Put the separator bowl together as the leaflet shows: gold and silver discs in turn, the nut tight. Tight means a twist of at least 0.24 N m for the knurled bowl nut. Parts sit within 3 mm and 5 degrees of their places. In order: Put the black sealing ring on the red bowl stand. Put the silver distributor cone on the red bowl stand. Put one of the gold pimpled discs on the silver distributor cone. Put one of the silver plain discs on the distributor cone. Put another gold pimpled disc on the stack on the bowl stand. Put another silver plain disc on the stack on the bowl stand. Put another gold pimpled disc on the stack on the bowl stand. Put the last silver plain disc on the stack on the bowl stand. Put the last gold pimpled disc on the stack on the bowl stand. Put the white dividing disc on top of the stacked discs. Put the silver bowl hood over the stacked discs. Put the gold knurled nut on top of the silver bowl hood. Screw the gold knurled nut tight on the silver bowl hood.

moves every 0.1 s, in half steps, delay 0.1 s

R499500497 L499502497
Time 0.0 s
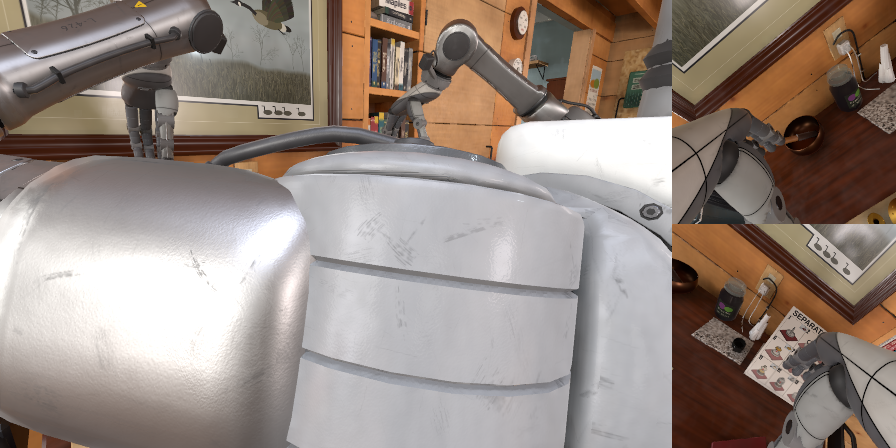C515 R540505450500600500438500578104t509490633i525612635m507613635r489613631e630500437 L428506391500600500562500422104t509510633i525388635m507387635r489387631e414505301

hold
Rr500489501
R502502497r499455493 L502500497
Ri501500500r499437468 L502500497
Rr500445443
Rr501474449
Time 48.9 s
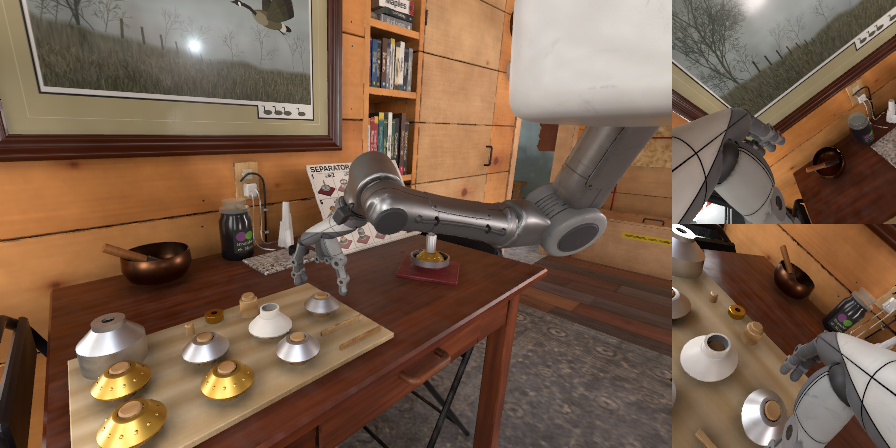C515 R492568398501600500419501559085t510500634i526601635m507602636r489544571e599535391 L428436391500600500562500422104t509510633i525388635m507387635r489387631e414435301

hold
hold
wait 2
R503502502
hold
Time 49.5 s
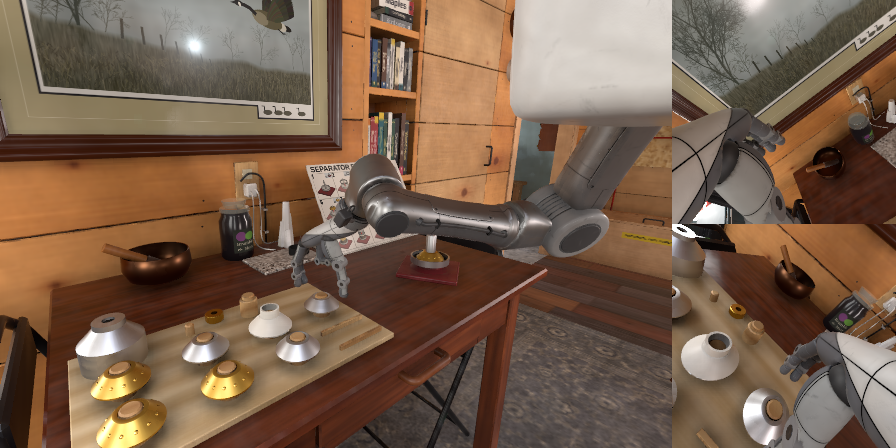C515 R492568399500600500419501559085t510500634i526601635m507602636r489544571e600535391 L428436391500600500562500422104t509510633i525388635m507387635r489387631e414435301

hold
R503500499
hold
R503504499i500498500m500499500
R503522499t501504500i500496500m500496500
R501540498
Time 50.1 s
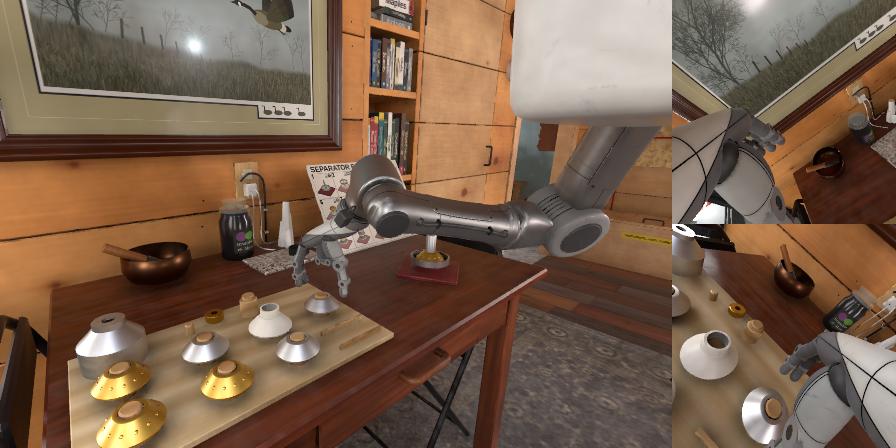C515 R493570399501600500419501559083t510501634i526599635m507601636r489544571e600536390 L428436391500600500562500422104t509510633i525388635m507387635r489387631e414435301

R501546498
R501540498t500502500i500498500
R504524498t500506500i499496500m500496499r500500498
Rt500499500i500499500m500500499r500500501
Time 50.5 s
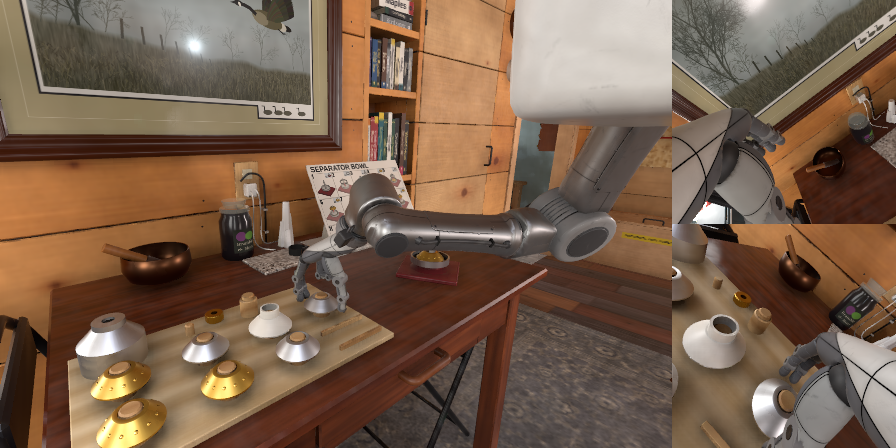C515 R492577399501600500419501559075t511505634i526596635m507597635r489544570e601537388 L428436391500600500562500422104t509510633i525388635m507387635r489387631e414435301

R503502499t500499500i500501500
hold
Rt500501500i500498500m500498501
Rt501505500i500495500m500495501
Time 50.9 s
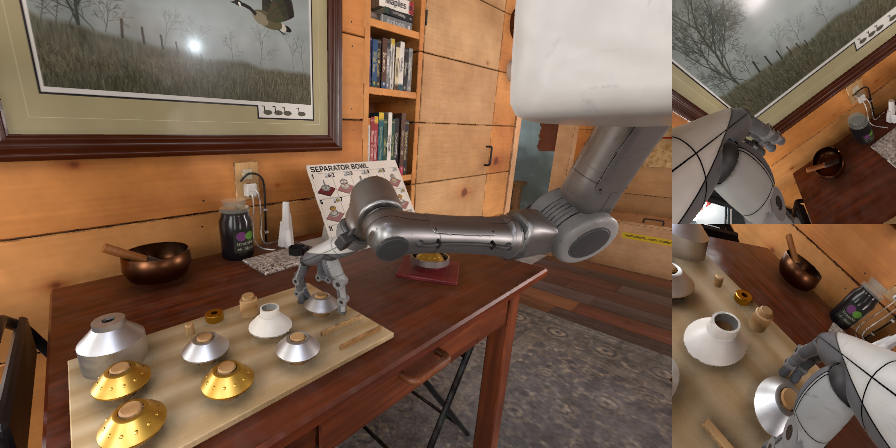C515 R493577399500600500419501559076t511505634i526596635m507597635r489544572e601537388 L428436391500600500562500422104t509510633i525388635m507387635r489387631e414435301

Rt501508500
Rt501504500i500495500m500495500
Rt501503500i500495500m500495500
Rt500501500i500499500m500499500
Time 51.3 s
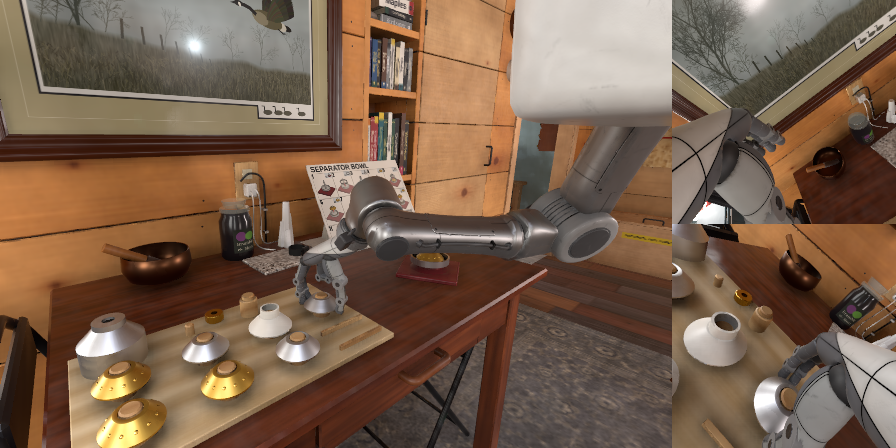C515 R493577399500600500419501559066t512509634i526591635m507592636r489544572e601537388 L428436391500600500562500422104t509510633i525388635m507387635r489387631e414435301

Rt500506500i500499500m500499499r500500498
Rt501511499i499498500m500497499r500500497
Rt501512499i499496500m500495499r500500497
Rt501512499i499494500m500493499r500500497
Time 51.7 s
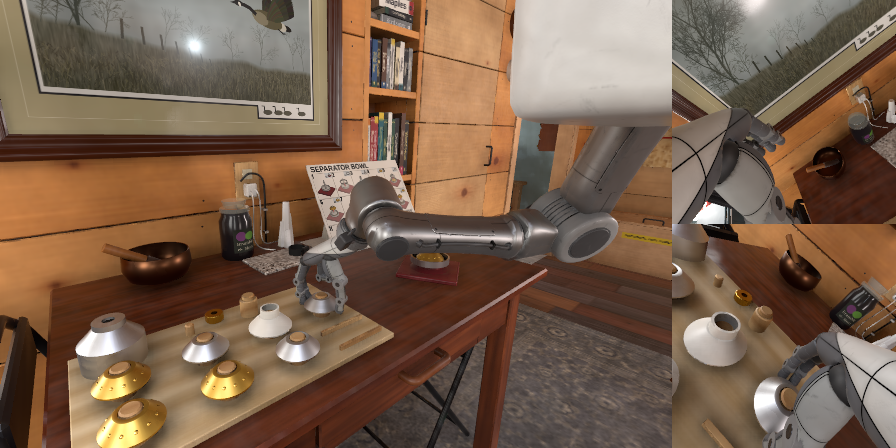C515 R493577399500600500419501559064t512512634i525591635m507592635r489544569e601537388 L428436391500600500562500422104t509510633i525388635m507387635r489387631e414435301

Rt500511499i500492499r500500497
Rt500511499r500500497
Rt500512500i500493500r500500497
R503496499t500513499r500501497
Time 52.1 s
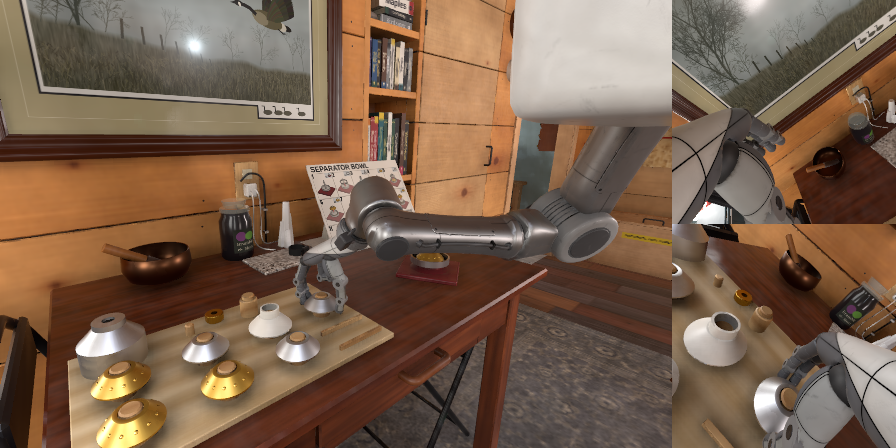C515 R493577399500600500419501559063t512511634i526590635m507591635r489544565e601537388 L428436391500600500562500422104t509510633i525388635m507387635r489387631e414435301

R503478499t500513499i499495500r500501497
R502456501t500513499r500501497
R507434504t500512500i499494500r500501497e492486528
R517424514500502500500t500512500e497482534
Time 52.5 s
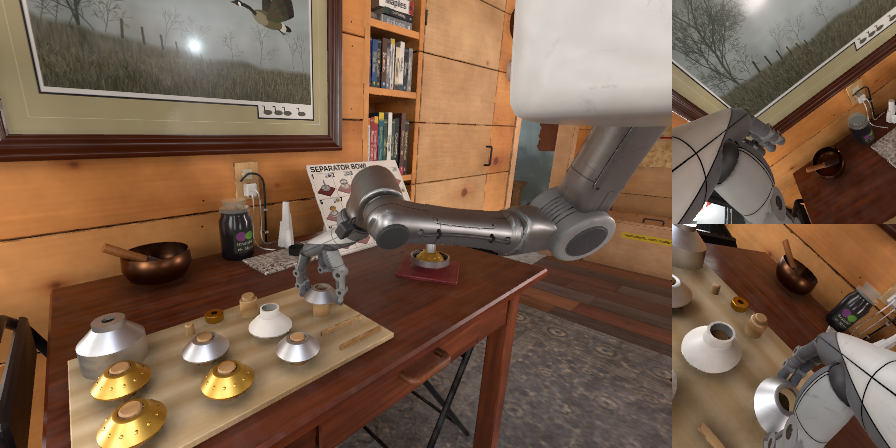C515 R493569399500600500419500559063t512511634i526590635m507591635r489545562e601536390 L428436391500600500562500422104t509510633i525388635m507387635r489387631e414435301

R541434533500506500500t500513499r500501499e521480535
R565452554500508500500t500513499
R581468566500510500500t500513499
R583478570500510500500t500512499
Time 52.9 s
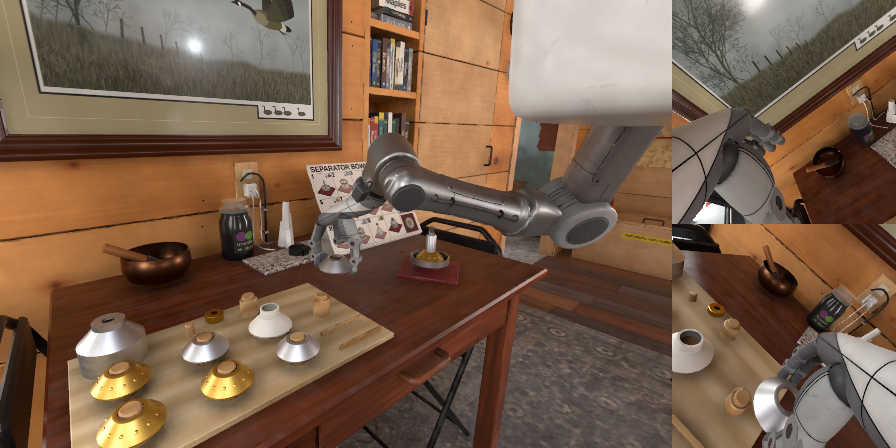C515 R504558409500600500423500563063t512511634i526590636m507591635r489546560e610532396 L428436391500600500562500422104t509510633i525388635m507387635r489387631e414435301

R583484570501510498500t500512499
R583484570501512498500t500512499
R583484567500512500500t500513499m500494500e572464525
R583484567500512500500t500513499e572460525
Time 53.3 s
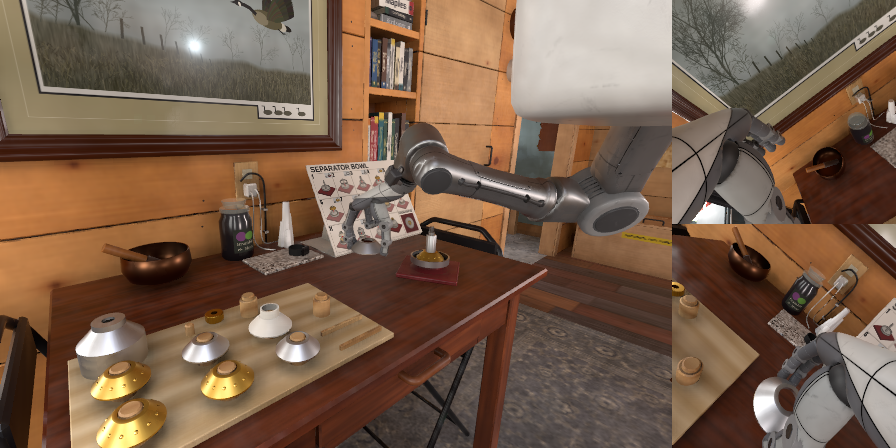C515 R521554423499600500428500569063t512511634i526590636m507591635r489546561e626526399 L428436391500600500562500422104t509510633i525388635m507387635r489387631e414435301

R583484570501510498500t500513499e568458520
R583484570501510498500t500512499e567458514
R583484570501512498500t500512499
R583484567500512500500t500512499
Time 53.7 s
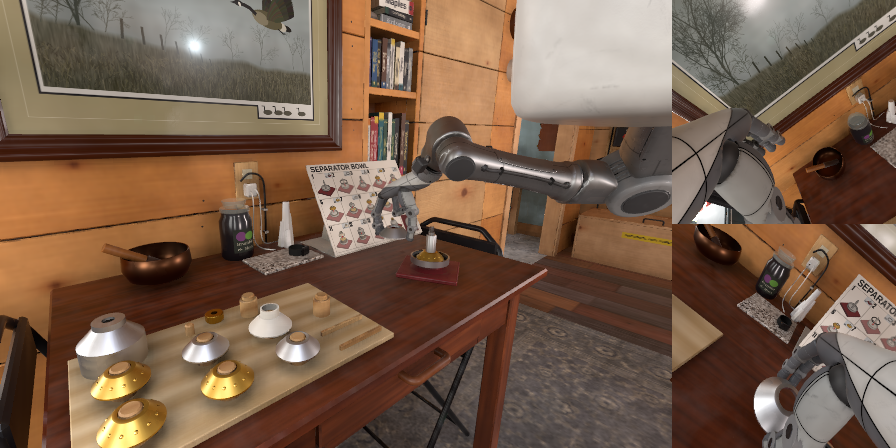C515 R538551438500600500433500574063t512511634i526590636m507591636r489546561e640518402 L428436391500600500562500422104t509510633i525388635m507387635r489387631e414435301

R583486567500512500500t500512499
R583490567501512498500t500512499
R579496565501510498500t500512499
R569500559503508499500t500512499
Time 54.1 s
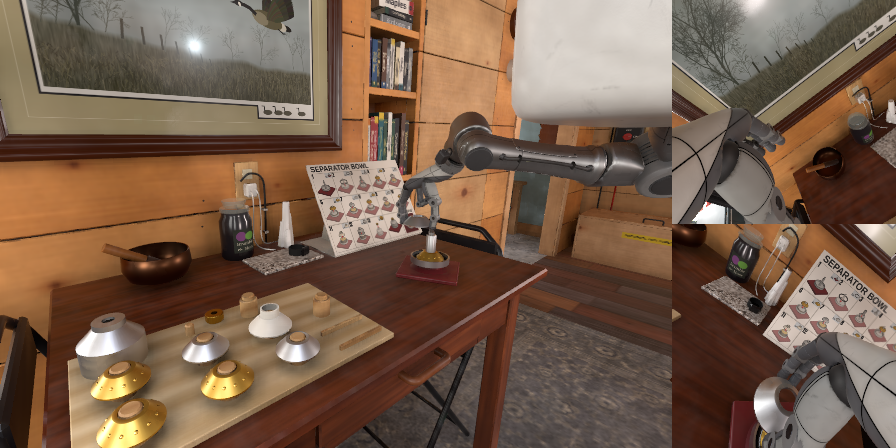C515 R554549452500600499439501579063t512511634i526590636m507591636r489546561e653509401 L428436391500600500562500422104t509510633i525388635m507387635r489387631e414435301

R553506543502508501500t500512499
R537512528t500512499
R519510512501504498500t500512499
Rt500512499
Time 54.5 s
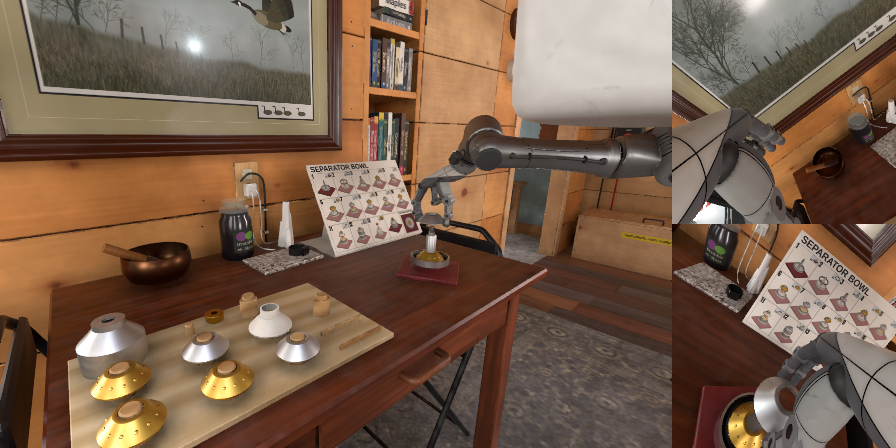C515 R562550459500600500442500582063t512511634i526590636m507591636r489546561e658506400 L428436391500600500562500422104t509510633i525388635m507387635r489387631e414435301

Rt500512499
Rt500512499
Rt500512499
Rt500512499
R499502497t500512499
R498502496t500512499
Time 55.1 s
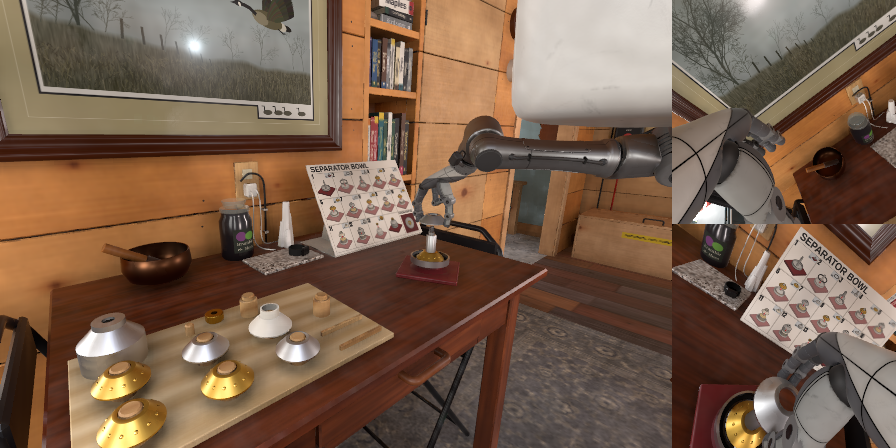C515 R562550459501600500443500582063t512511634i526590636m507591636r489546561e657507400 L428436391500600500562500422104t509510633i525388635m507387635r489387631e414435301

R498500496499500502500t500512499
Rt500512499
Rt500512499
Rt500512499
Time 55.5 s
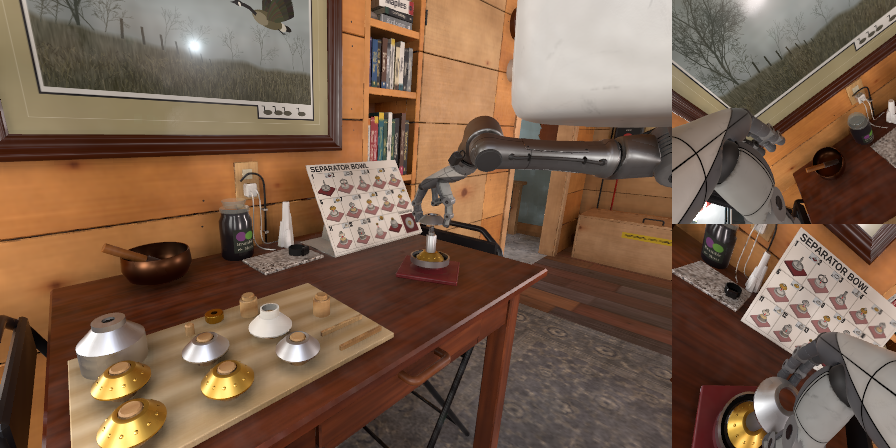C515 R562550458500600500442500582063t512511634i526590636m507591636r489546561e657507400 L428436391500600500562500422104t509510633i525388635m507387635r489387631e414435301

R501512498t500512499
R501534498t500512499
R502552497t500512499
R501556498t500512499
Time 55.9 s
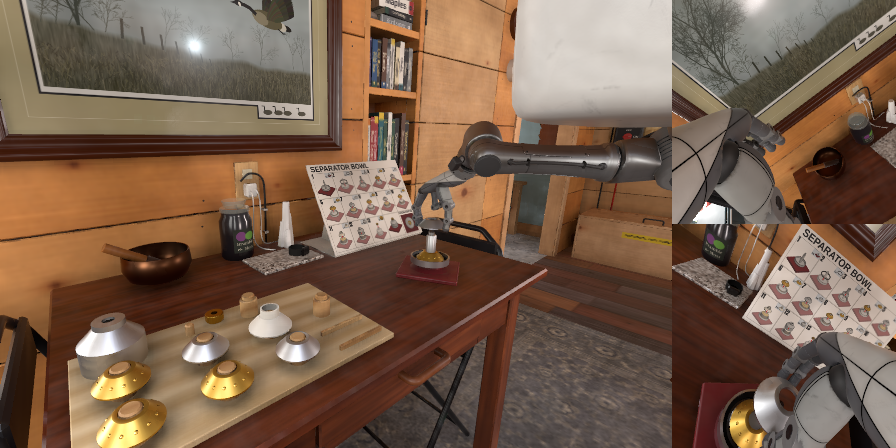C515 R562556458500600499442501582063t512511634i526590636m507591636r489546561e657509398 L428436391500600500562500422104t509510633i525388635m507387635r489387631e414435301

R501548498t500512499
R499536497t500512499
R500530496t500512499
R501532498t500512499
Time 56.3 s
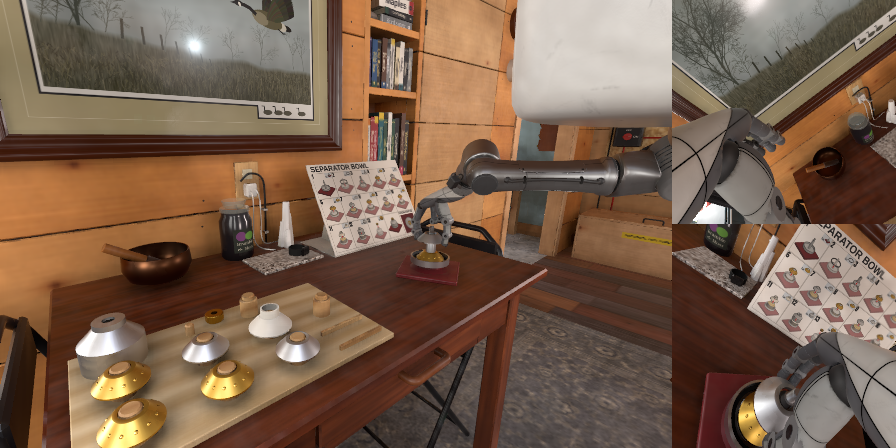C515 R562564458500600499442501582063t512511634i526590636m507591636r489546561e655513395 L428436391500600500562500422104t509510633i525388635m507387635r489387631e414435301

R501534498t500512499e494506498
R501536498t500512499
R499530497t500512499
R499516497t500512499
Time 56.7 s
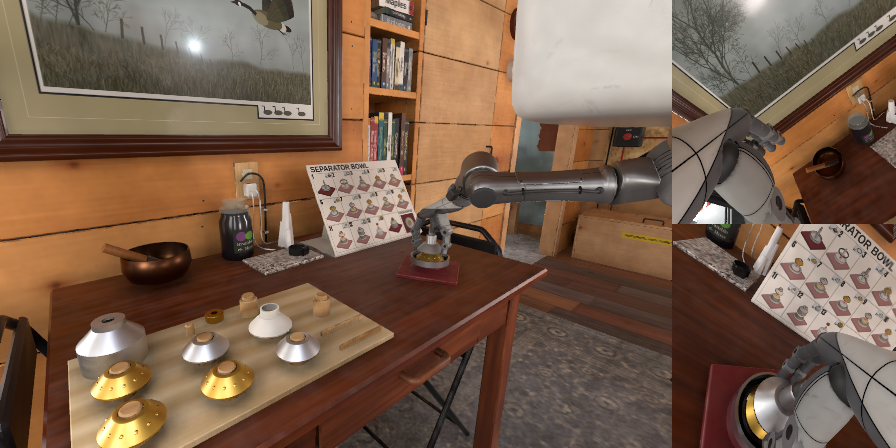C515 R562571458500600499442501582063t512511634i526590636m507591636r489546561e654515394 L428436391500600500562500422104t509510633i525388635m507387635r489387631e414435301

Rt500512499
Rt500512499
R501500498t500512499
Rt500512499
Rt500512499
R501500498t500512499
Rt500512499
R501500498t500512499
Rt500512499
Rt500512499
Rt500509500i500496500m500495500
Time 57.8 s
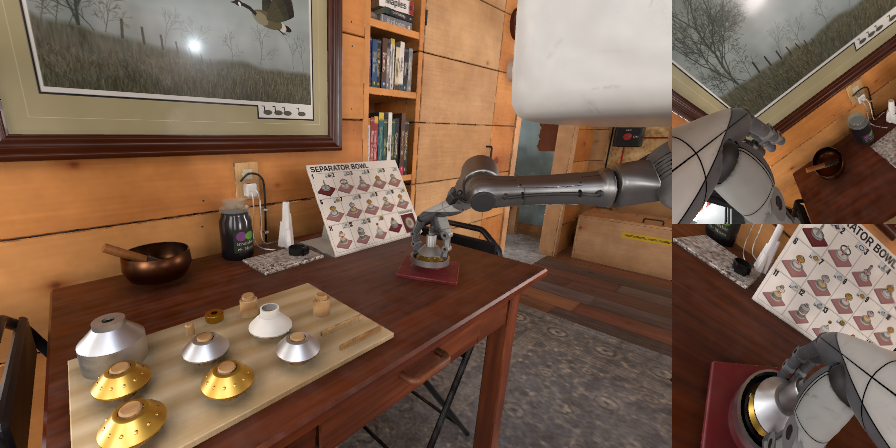C515 R562571458500600500442500582063t512511634i526590636m507591636r489546561e654515393 L428436391500600500562500422104t509510633i525388635m507387635r489387631e414435301

Rt500503500i500499500m500498500
Rt500499500i500501500m500501500
R501498498
Rt500499500i500501500m500501500
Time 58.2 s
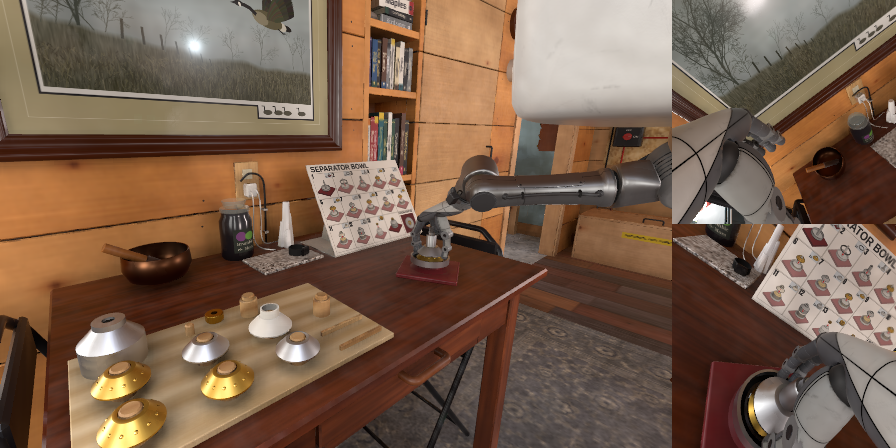C515 R562571458500600500442500582066t512509634i526591636m507593636r489546561e654515393 L428436391500600500562500422104t509510633i525388635m507387635r489387631e414435301

R501498498i500501500m500501500
Rt500497500i500503500m500503500
Rt499495500i500505500m500505500r500499503
Rt499496500m500503500r500499506
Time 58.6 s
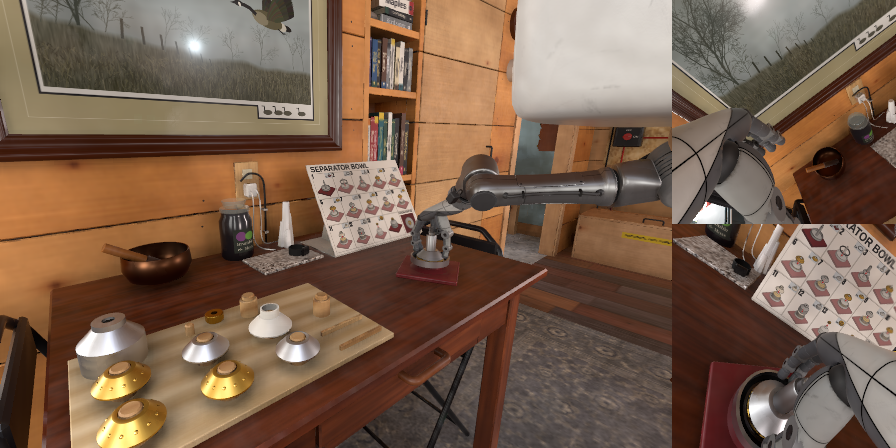C515 R562571459500600500442500582072t511507634i526594636m507596636r489546561e654515394 L428436391500600500562500422104t509510633i525388635m507387635r489387631e414435301

R498496499t500499500i500501500m500500499r500499506
R498474499t500498500i500503500m500502500r500499506
R499448497t499495500i500505500m500505500r500499505
R499420497r500499504
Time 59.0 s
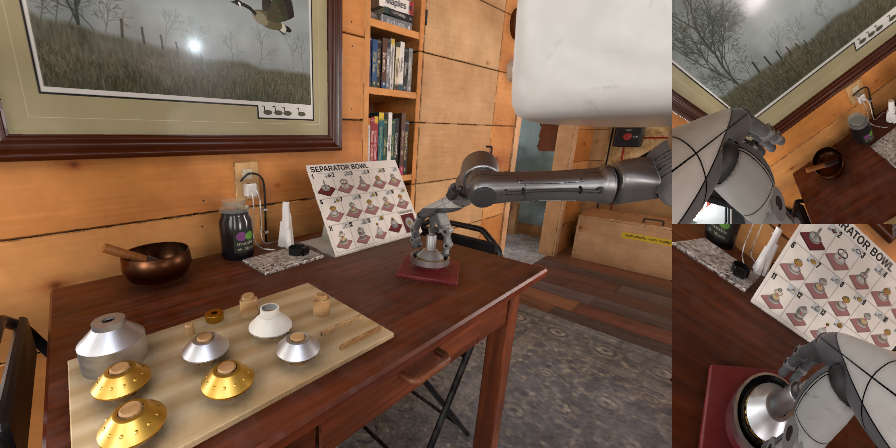C515 R562566459500600500442500582079t511503634i526599636m507599636r489544569e655513395 L428436391500600500562500422104t509510633i525388635m507387635r489387631e414435301

R495402492500498500500
R476406470500494500500
R455426445500490500500
R436462426498486499500
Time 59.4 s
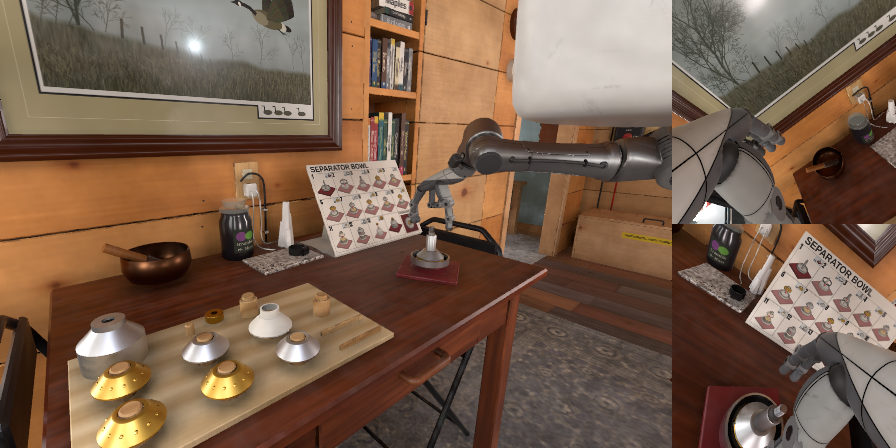C515 R558548453499600500440499580085t510500634i526601636m507601636r489544571e656508400 L428436391500600500562500422104t509510633i525388635m507387635r489387631e414435301

R426492415498484499500
R422508410498482499500
R422514410500482500500
R422514410500482500500e436538507
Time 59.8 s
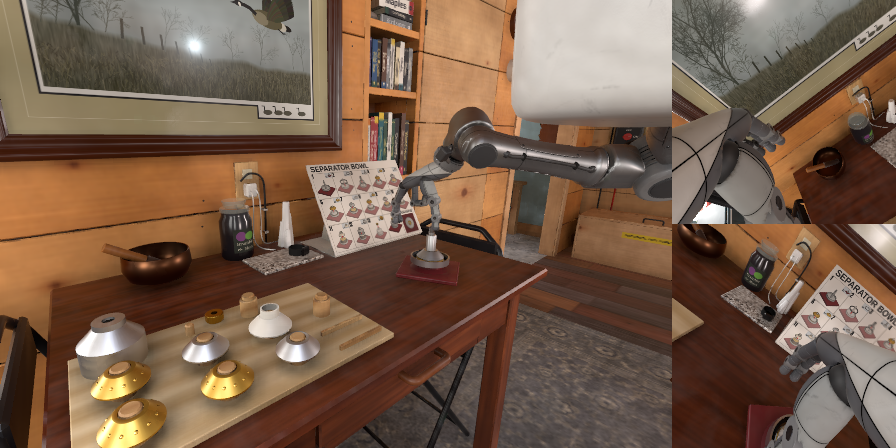C515 R543548436500600500431500572085t510500634i526601636m507601636r489544571e646515401 L428436391500600500562500422104t509510633i525388635m507387635r489387631e414435301

R422512410500482500500
R422512410500482500500
R422512410497482501500
R422512410497484501500
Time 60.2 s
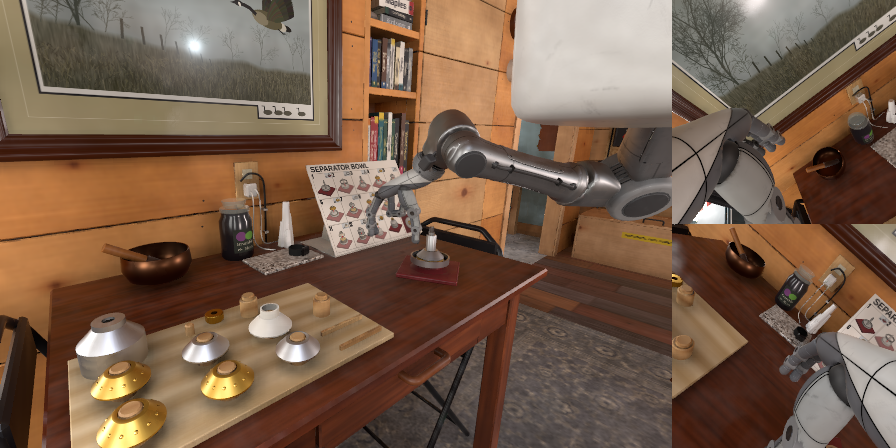C515 R527550418500600500422500563085t510500634i526601636m507601636r489544571e632524400 L428436391500600500562500422104t509510633i525388635m507387635r489387631e414435302

R425512409499484502500
R424514411500482500500
R424512411500482500500e416524491
R422512410499482502500e415520488
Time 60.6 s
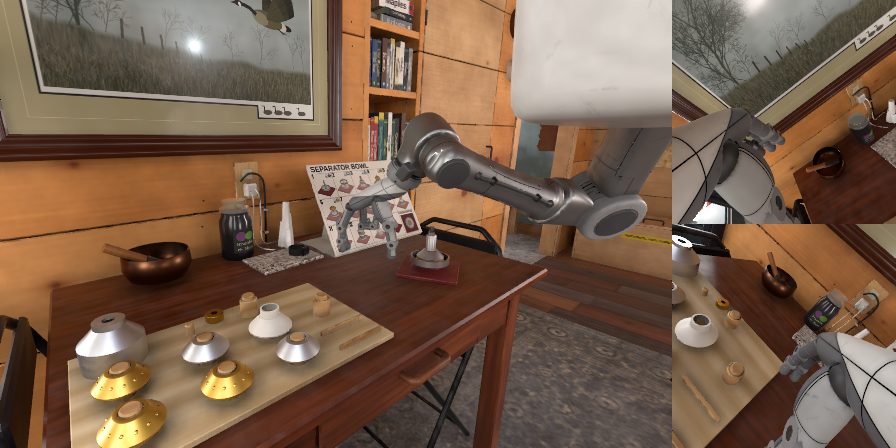C515 R511552400501600500415500553085t510500634i526601636m507601636r489544571e615531397 L428436391500600500562500422104t509510633i525388635m507387635r489387631e414435301

R424512411499484502500e414520483
R424512411499484502500e411518479
R424512411499482502500
R425512409499482502500
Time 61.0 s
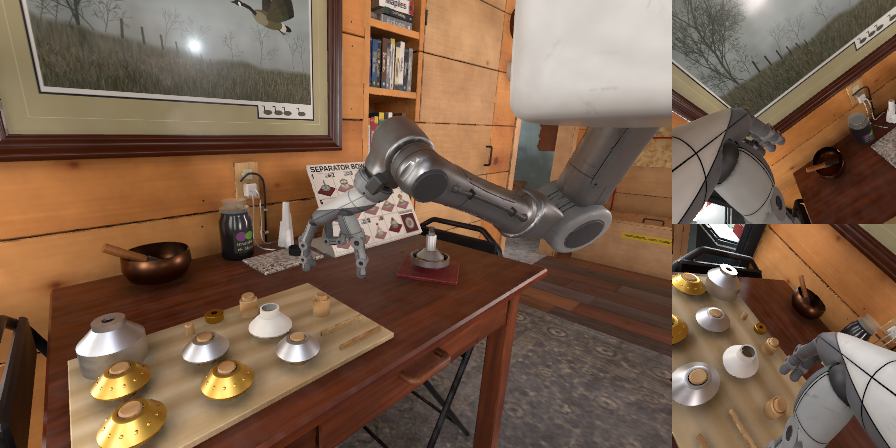C515 R495554382500600500410500543085t510500634i526601636m507601636r489544571e598535392 L428436391500600500562500422104t509510633i525388635m507387635r489387631e414435301

R427512410500482500500
R426512412500484500500
R426512412499484502500e416496472
R426514412499484502500
